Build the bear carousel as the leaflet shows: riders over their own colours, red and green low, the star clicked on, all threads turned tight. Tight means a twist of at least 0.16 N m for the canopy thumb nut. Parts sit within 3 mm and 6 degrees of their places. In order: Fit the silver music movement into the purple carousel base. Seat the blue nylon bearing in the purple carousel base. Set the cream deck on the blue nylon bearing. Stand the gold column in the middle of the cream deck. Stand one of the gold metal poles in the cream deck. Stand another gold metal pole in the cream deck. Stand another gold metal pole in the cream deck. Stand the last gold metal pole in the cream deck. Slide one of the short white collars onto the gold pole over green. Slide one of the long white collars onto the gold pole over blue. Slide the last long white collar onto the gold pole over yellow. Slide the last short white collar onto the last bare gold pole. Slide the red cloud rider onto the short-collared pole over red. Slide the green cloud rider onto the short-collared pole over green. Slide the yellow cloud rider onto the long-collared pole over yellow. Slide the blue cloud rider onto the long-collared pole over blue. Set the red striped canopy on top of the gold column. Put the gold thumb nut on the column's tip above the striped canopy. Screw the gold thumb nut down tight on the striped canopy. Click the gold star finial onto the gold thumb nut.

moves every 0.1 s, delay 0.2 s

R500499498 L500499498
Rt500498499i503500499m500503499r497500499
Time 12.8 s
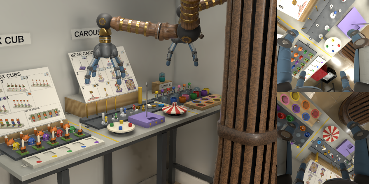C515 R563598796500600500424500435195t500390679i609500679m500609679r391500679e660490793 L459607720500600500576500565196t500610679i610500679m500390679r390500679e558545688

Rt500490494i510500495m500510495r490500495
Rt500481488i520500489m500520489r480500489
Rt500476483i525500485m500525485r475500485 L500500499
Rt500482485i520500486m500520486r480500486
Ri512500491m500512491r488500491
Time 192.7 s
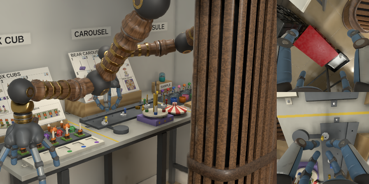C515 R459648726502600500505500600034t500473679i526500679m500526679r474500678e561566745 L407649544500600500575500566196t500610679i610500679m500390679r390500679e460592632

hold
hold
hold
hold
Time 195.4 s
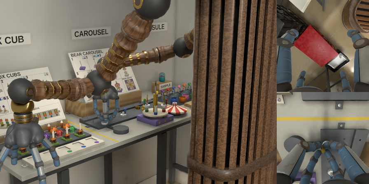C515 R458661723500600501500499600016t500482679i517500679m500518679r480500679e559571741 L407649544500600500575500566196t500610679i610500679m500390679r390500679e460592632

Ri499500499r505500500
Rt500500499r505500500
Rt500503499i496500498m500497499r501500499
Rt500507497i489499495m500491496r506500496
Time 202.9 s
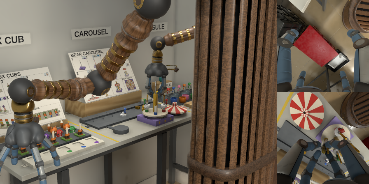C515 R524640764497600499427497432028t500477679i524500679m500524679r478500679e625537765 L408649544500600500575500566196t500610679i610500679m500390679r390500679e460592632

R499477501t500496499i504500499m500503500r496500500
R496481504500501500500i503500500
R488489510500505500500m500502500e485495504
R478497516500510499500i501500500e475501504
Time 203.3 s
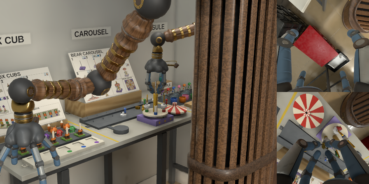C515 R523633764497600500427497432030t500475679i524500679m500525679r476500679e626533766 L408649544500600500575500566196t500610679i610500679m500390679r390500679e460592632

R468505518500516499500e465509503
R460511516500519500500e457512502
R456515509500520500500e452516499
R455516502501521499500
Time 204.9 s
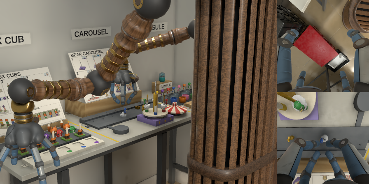C515 R479649761500600500400500501034t500473678i527500679m500526679r473500679e580549760 L408649544500600500575500566196t500610679i610500679m500390679r390500679e460593632

R508526498e499511495
R504520500
R501513500
R501507499
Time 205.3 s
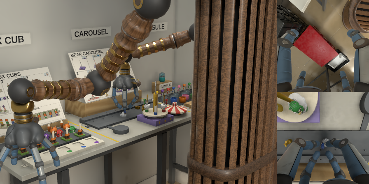C515 R481657761500600500400500499034t500473678i527500679m500526679r473500679e581553759 L407649544500600500575500566196t500610679i610500679m500390679r390500679e460593632

R501502500
hold
hold
Rt500502500i498500500m500497500r502500500
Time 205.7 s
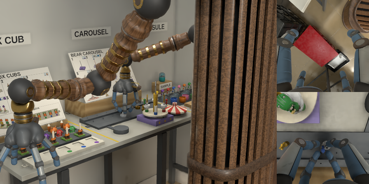C515 R481662761500600500400500499034t500473678i527500679m500526679r473500679e580555758 L407649544500600500575500566196t500610679i610500679m500390679r390500679e460592632

Rt500504500i496500500m500495500r505500500
Ri496500500
Rt500504500i495500500m500495500r505500500
Rt500504500i495500500m500495500r505500500
Rt500504500i495500500m500495500r505500500
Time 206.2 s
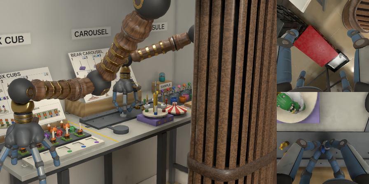C515 R481662761500600500400500499027t500476678i524500679m500523679r477500679e580555758 L407649544500600500575500566196t500610679i610500679m500390679r390500679e460592632

Rt500504501i495500500m500494500r505500500
Rt500504501i495500500m500494500r505500500
R501500499t500505500i495500500m500494500r505500500
Rt500501500i495500500m500498500r506500500
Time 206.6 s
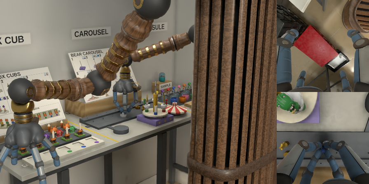C515 R481662761500600500400500499016t500481679i518500679m500517679r483500679e580555758 L407649544500600500575500566196t500610679i610500679m500390679r390500679e460592632

Rt500500499i497500500m500499499r506500500
Rt500505497i496500497m501493496r504500497
Rt500510495i490500494m501487493r509500493
Rt500513494i485500490m500482490r514500490
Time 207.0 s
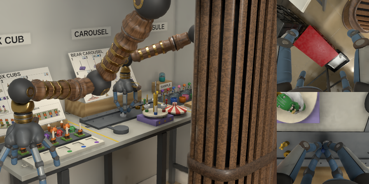C515 R481661761500600500400500499015t500482680i515500680m499516680r486500681e580555758 L408649544500600500575500566196t500610679i610500679m500390679r390500679e460592632

Ri484500491r515500491
hold
hold
R502489498m501483491
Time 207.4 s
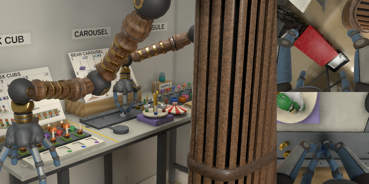C515 R481662761500600500400500499011t500484679i514500679m499514679r487500678e580555758 L407649544500600500575500566196t500610679i610500679m500390679r390500679e460592632

R503480494500502500500
R505477488500512500500
R508478482500522500500e507497503
R509479479500527500500e509500502
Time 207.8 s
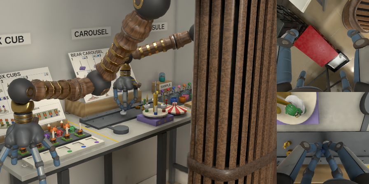C515 R482656759500600500400500503011t500484679i514500679m499514680r487500678e582554759 L407649544500600500575500566196t500610679i610500679m500390679r390500679e460592632

R511481479500529500500e511504500
R513482478499530500500e512507499
R515482480499530499500e512508498
R516482481499530499500e513508498
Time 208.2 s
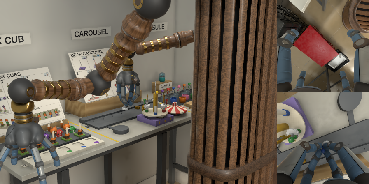C515 R486647750499600501410499544011t500484679i514500679m499514680r487500678e587554760 L407649544500600500575500566196t500610679i610500679m500390679r390500679e460593632

R517482482500530500500e514508498
R519483483500529500500e515509497
R520483484499529500500e517510496
R520482485499530500500
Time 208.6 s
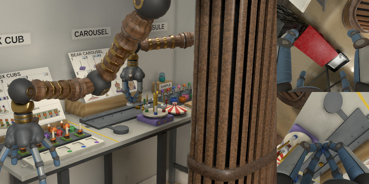C515 R493640742499600501439499579011t500484679i514500679m499514680r487500678e595557760 L407649544500600500575500566196t500610679i610500679m500390679r390500679e460593632

R521483486499530499500
R523484488499529499500
R524484490500529499500i485501491m502483490r514500492e518511493
R525484491500530499500e519510493
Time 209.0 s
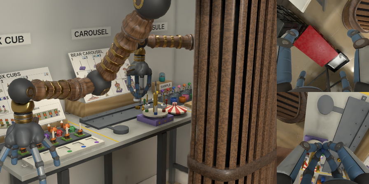C515 R502632736499600500481500598011t500484679i514500679m499514680r487500678e604563757 L408649544500600500575500566196t500610679i610500679m500390679r390500679e460592632

R526485493500530500500e520509493
R527486495500529500500e521497500
R527487497499529499500e520484507
R528489499499529499500e523483506
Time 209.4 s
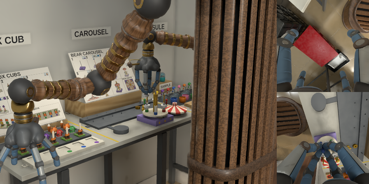C515 R513625732499600500526500596011t500484679i514500679m499514680r487500679e614568754 L408649544500600500575500566196t500610679i610500679m500390679r390500679e460592632

R528491501500528500500e526495498
R524497501500519500500
R518503501499509499500
R509503501499504499500
